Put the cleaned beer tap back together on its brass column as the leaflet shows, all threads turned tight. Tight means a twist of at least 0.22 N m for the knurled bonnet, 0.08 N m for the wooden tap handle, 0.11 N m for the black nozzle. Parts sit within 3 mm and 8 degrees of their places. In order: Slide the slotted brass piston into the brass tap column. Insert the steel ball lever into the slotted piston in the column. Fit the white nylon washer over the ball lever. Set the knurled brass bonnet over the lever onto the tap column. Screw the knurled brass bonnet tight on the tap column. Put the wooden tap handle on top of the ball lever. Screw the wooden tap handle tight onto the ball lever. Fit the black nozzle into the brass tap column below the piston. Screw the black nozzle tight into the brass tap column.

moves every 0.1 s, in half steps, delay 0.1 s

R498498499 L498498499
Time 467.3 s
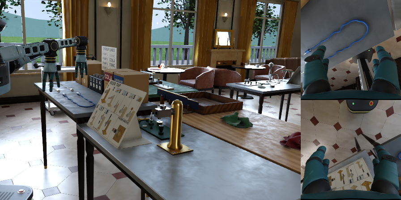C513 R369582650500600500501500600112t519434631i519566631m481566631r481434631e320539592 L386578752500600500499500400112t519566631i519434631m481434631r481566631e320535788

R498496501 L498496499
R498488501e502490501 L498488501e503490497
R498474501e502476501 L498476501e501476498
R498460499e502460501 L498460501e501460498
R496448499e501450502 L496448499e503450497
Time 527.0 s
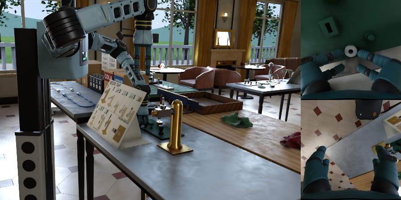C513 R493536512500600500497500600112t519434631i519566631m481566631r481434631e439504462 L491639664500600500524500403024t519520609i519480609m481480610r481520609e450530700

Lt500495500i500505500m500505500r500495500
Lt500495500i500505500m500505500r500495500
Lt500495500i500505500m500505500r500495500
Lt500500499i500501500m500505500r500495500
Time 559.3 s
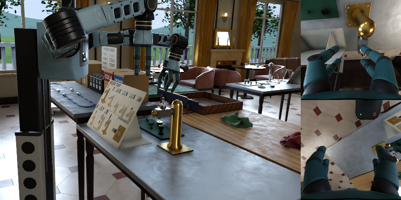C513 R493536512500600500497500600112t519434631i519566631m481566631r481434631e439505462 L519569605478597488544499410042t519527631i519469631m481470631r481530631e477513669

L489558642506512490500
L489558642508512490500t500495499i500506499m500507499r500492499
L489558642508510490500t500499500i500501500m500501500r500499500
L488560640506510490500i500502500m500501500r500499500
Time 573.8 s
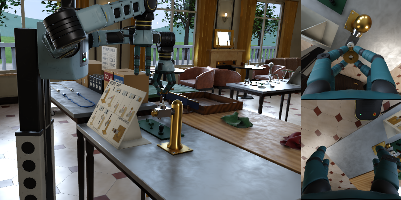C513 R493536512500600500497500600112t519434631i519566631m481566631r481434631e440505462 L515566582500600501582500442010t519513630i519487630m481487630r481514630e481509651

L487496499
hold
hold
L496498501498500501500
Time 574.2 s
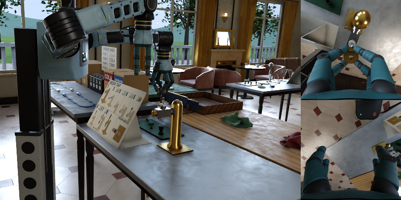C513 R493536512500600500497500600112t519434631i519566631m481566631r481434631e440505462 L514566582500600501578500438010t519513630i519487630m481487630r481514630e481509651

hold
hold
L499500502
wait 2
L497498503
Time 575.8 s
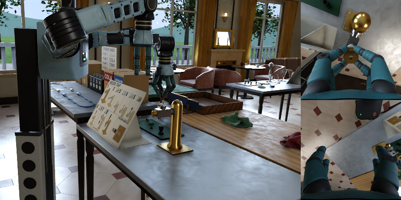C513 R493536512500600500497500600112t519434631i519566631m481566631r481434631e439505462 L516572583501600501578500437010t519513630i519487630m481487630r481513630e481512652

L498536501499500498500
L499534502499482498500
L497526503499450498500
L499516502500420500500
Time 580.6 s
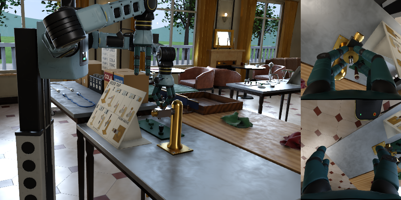C513 R493536512500600500497500600112t519434631i519566631m481566631r481434631e439504462 L516582583499600499422499563011t519513630i519486630m481487630r481514630e482518651

L496502501500562500500t500503500i500497500m500497500r500503500
Lt500505500i500496500m500495500r500504500
Lt499508500i500493500m500492500r500507500
Lt499508501i500492500m500491501r500508501
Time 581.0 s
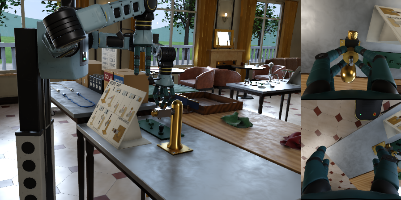C513 R493536512500600500497500600112t519434631i519566631m481566631r481434631e439504462 L516583583498600500442499581024t519520630i519480631m481480630r481520630e482518651

Lt499504501i500495500
Lt500501501m500498501r500502501
L497498503500474500500
L499498504501426498500i500501500r500499500
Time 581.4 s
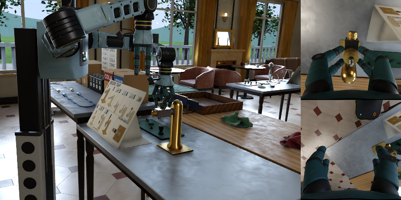C513 R493536512500600500497500600112t519434631i519566631m481566631r481434631e439504462 L516583583498600500440499580030t518523631i519477631m481477631r481523631e482518651

L499498504501384498500m500501500e501492498
L499498502501358498500
L497498503501348498500
L497498503502346499500
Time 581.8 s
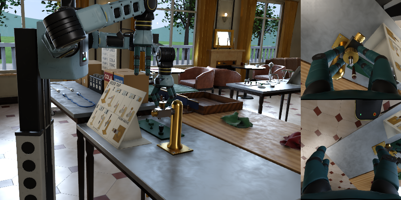C513 R493536512500600500497500600112t519434631i519566631m481566631r481434631e439504462 L516583583500600500402500520029t519523631i519478631m481477631r481523631e482517651

L497500503500344500500
L499500502500344500500
L499500502500344500500
L499498502500346500500
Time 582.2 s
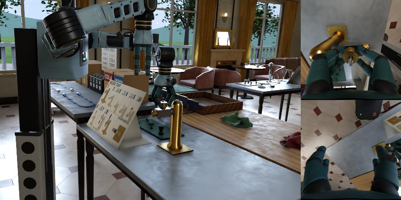C513 R493536512500600500497500600112t519434631i519566631m481566631r481434631e439504462 L516583583499600500422500437029t519523631i519478631m481477631r481523631e482517651

L496498501500346500500
L496498501499346498500
L497498503502346499500
L499500502502344499500e501492496
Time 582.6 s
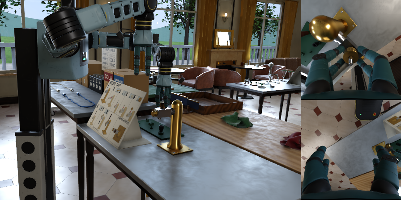C513 R493536512500600500497500600112t519434631i519566631m481566631r481434631e439504462 L516583583500600500499500400029t519523631i519478631m481477631r481523631e482517651

L499500502500344500500
L498500501500344500500
L497498503500346500500
L497498503500346500500
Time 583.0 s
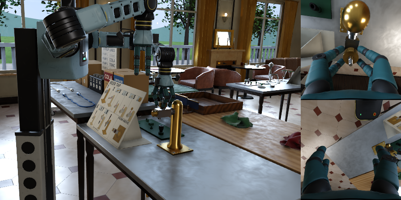C513 R493536512500600500497500600112t519434631i519566631m481566631r481434631e439504462 L516583583500600500577500436029t519523631i519478631m481477631r481523631e482516651

L497498503500346500500
L499498502500344500500
L499498502500344500500
L499498502500344500500
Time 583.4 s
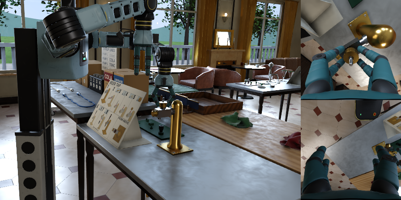C513 R493536512500600500497500600112t519434631i519566631m481566631r481434631e439504462 L516583583500600500598500519029t519523631i519478631m481477631r481523631e482516651

L496500501500360500500t500495500i500504501m500505500r500495500
L496500501500386500500
L496500501500422500500t500495500i500504500m500505500r500495500
L499498502500458500500t500495500i500505500m500505500r500495500
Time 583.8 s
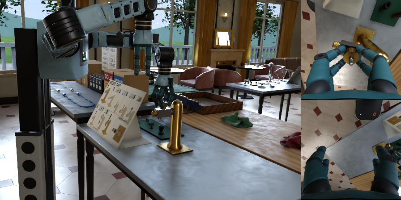C513 R493536512500600500497500600112t519434631i519566631m481566631r481434631e439504462 L516583583500600500560500580020t519518631i519481631m481482631r481518631e482515651

Lt500495500i500506500m500505500r500495500
Lt500499500m500505500r500500499
Lt500498499i500502499m500502499r500498499
L497500503500500500500t500494497i500508496m500509496r500491496
L497500503500508500500t500488495i500515493m500516493r500483494
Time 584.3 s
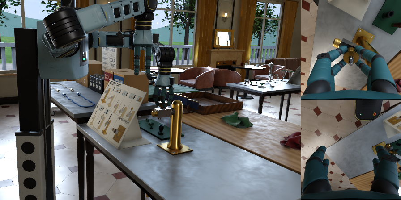C513 R493536512500600500497500600112t519434631i519566631m481566631r481434631e439504462 L516583583500600500557500582016t519516631i519484631m481484631r481517631e482515651

L497498503500548500500t500486495i500519492m500520492r500480492
L497498503500596500500t500488495i500518492m500519492
L497498503500632500500t500491497i500515494m500515494r500485494
L497498503500650500500t499490496i500516493m500517493r500484493
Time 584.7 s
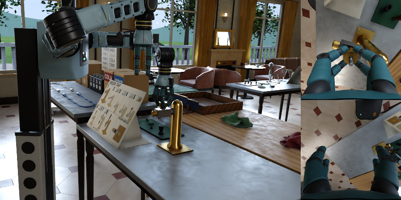C513 R493536512500600500497500600112t519434631i519566631m481566631r481434631e439504462 L516583583500600500580500561010t519513630i519487630m481486630r481514630e482516651

L497498503500654500500i500517492m500517492r500482492
L497498503500656500500
L497498503500656500500
L497498503500656500500
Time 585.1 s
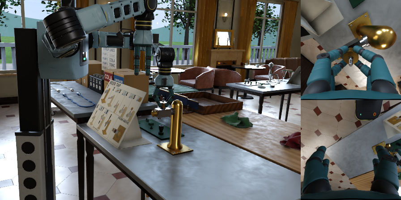C513 R493536512500600500497500600112t519434631i519566631m481566631r481434631e439504462 L516583583500600500598500478010t519513630i519487630m481486630r481514630e482517651

L497498503500656500500
L497498503500654500500
L497498503498654501500
L497498503498656501500
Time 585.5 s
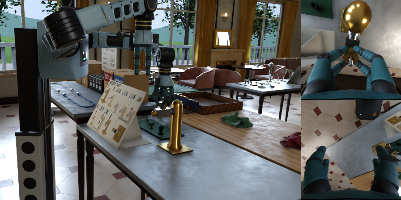C513 R493536512500600500497500600112t519434631i519566631m481566631r481434631e439504462 L516583583500600500545500411010t519513630i519487630m481486630r481514630e482517651

L497498503498656501500e501494498
L497498503499656498500
L497498503499656498500
L497498503500656500500
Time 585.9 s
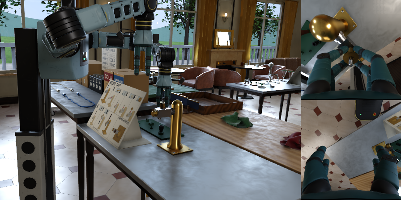C513 R493536512500600500497500600112t519434631i519566631m481566631r481434631e439504462 L516583583500600500459500409010t519513630i519487630m481486630r481514630e482517651

L497498503500656500500
L497498503500654500500
L497498503498654501500
L497498503498656501500
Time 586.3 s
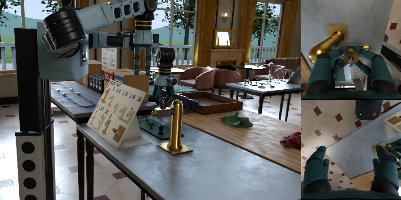C513 R493536512500600500497500600112t519434631i519566631m481566631r481434631e439504462 L516583583500600500404500474010t519513630i519487630m481486630r481514630e482517651

L497498503500656500500
L497498503500652500500r500483493
L497498503500628500500t499494497i500511495m500511495r500489495
L497496503500598500500t499503500i500500499m500500499r500500499
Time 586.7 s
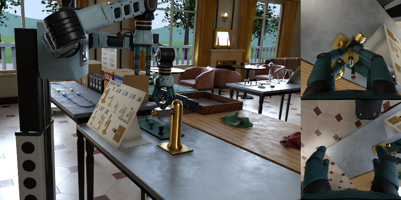C513 R493536512500600500497500600112t519434631i519566631m481566631r481434631e439504462 L516583583500600500418500557010t519513630i519487630m481486630r481514630e482518651

L497496503500560500500t499509501i500492501m500493501r500508501
Lt499510501i500491501m500492501r500509501
Lt500509501i500491501m500492501r500509501
Lt500504500i500495500m500495500r500505500
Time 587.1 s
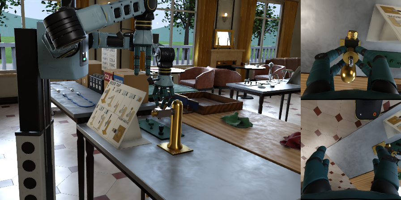C513 R493536512500600500497500600112t519434631i519566631m481566631r481434631e439504462 L516583583500600500442500582026t518521631i519480631m481480631r481520631e482518651

L499500502t500501500i500499500m500498500r500501500
Lt500499500m500501500
Lm500501500
L499500502500492500500
L497498503500452500500
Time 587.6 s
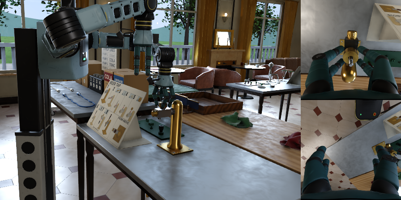C513 R493536512500600500497500600112t519434631i519566631m481566631r481434631e439504462 L516583583500600500442500582030t518523631i519477631m481477631r481523631e482518651

L497498503500404500500
L496498501499368498500
L499498502499352498500
L499500502499346498500
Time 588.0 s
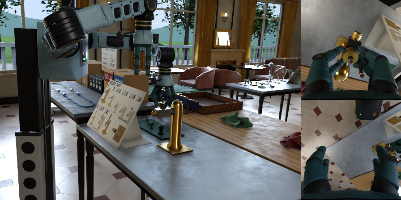C513 R493536512500600500497500600112t519434631i519566631m481566631r481434631e439504462 L516583583500600500405500532029t518523631i519477631m481477631r481523631e482518651

L499500502500346500500
L497500503500344500500
L496498501500346500500e501494496
L496498501500346500500
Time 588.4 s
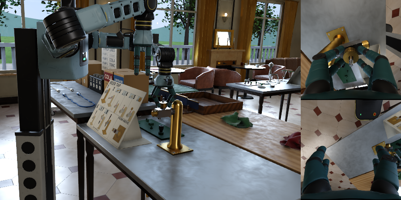C513 R493536512500600500497500600112t519434631i519566631m481566631r481434631e439504462 L516583583500600500410500457029t518523631i519477631m481477631r481523631e482518651

L499498502499346498500
L499498502499344498500
L497498503500344500500
L497500503500346500500
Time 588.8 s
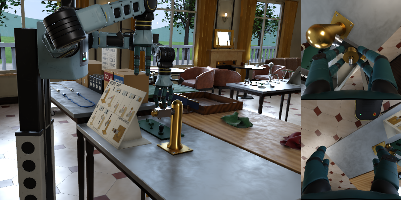C513 R493536512500600500497500600112t519434631i519566631m481566631r481434631e439504462 L516583583500600500476500403029t518523631i519477631m481477631r481523631e482517651

L496500501500346500500
L498500501500346500500
L498498501500344500500
L499498502500344500500
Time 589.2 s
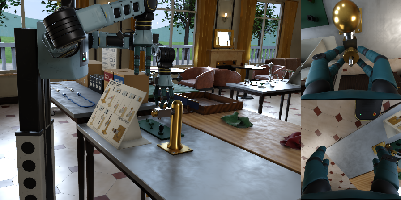C513 R493536512500600500497500600112t519434631i519566631m481566631r481434631e439504462 L516583583500600500560500420029t518523631i519477631m481477631r481523631e482517651

L497498503500346500500e501494498
L497500503500346500500
L497498503500346500500
L499498502500346500500
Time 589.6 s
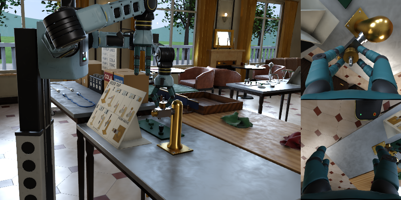C513 R493536512500600500497500600112t519434631i519566631m481566631r481434631e439504462 L516583583500600500600500495029t518523631i519477631m481477631r481523631e482516651

L499498502500350500500t500495500i500505500m500505500r500495500
L499500502500372500500
L499500502500402500500t500495500m500505500r500495500
L496498501500440500500t500495500i500505500m500505500r500495500
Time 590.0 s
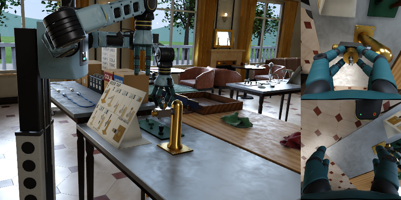C513 R493536512500600500497500600112t519434631i519566631m481566631r481434631e439504462 L516583583500600500572500569022t518519631i519481631m481481631r481519631e482516651

Lt500495500i500505500m500505500r500495500
Lt500495500m500506500r500495500
Lt500499500i500501500m500502500r500499500
Lt500495498i500508497m500509496r500492497
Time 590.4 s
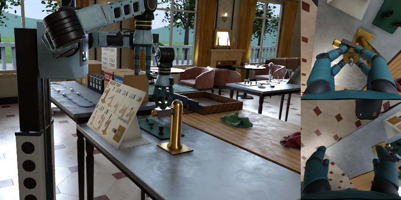C513 R493536512500600500497500600112t519434631i519566631m481566631r481434631e439504462 L516583583500600500558500581015t518515631i519485631m481484632r481516632e482516651

Lt500490495i500515493m500516492r500484493
L499500502500526500500t500487494i500519491m500521490r500480490
L499498502500572500500i500517492m500519491
L499498502500616500500m500518492
L497498503500642500500
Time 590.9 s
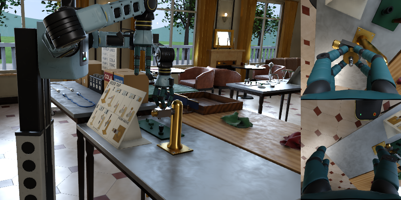C513 R493536512500600500497500600112t519434631i519566631m481566631r481434631e439504462 L516583583500600500574500567010t519513630i519486630m481486631r481514630e482516651

L497498503500652500500
L496498501500654500500
L496498501500656500500
L496498501500656500500
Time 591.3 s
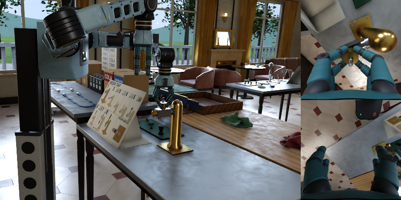C513 R493536512500600500497500600112t519434631i519566631m481566631r481434631e439504462 L516583583500600500599500488010t519513630i519486630m481486631r481514630e482517651

L496498501500656500500
L497498503500654500500
L497498503498654501500
L497496503498654501500
